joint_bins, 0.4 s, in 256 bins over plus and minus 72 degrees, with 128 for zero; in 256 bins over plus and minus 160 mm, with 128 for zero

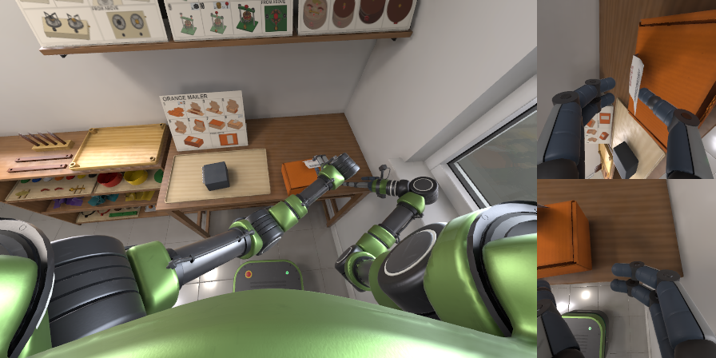R joints 50 6 103 58 -114 43, 487 -456 950, 65 4 -76, 8 -100 1, 76, tips 0 -104 126, 12 -8 133, -12 -14 134. L joints -55 36 64 -14 -93 62, 567 -246 976, 81 13 -57, -56 -9 -82, 30, tips 0 24 146, 12 -23 147, -12 -23 146. Torso joints 676. Base. Head -2 60. Camera 100 -6 1665, 50 -2 -87, -3 -100 0

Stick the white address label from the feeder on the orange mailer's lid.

128 128 128 128 128 128 153 128 128 128 128 128 128 128 128 128 142 125 133 168 126 118 61 128 128 128 128 128 128 128 128 128 128 128 128 128 128 128
